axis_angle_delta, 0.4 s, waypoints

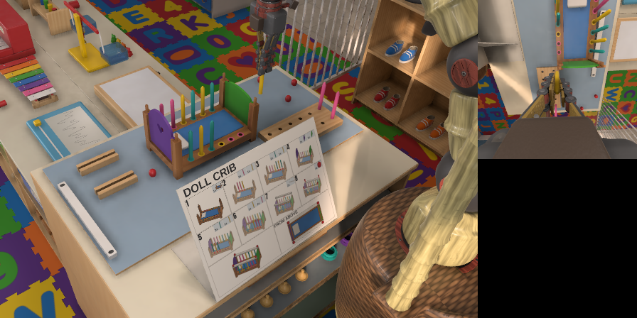R 667 28 291, 1 -1 -100, 100 9 1, 9. Base. Camera -225 736 1037, 58 -42 -70, -55 -84 5

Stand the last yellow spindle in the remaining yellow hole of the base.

position: 0.0 9.3 -2.1; rotation: 0.97 0.23 0.04 0.5; gripper: 0.0
base: 0.0 0.0 0.0
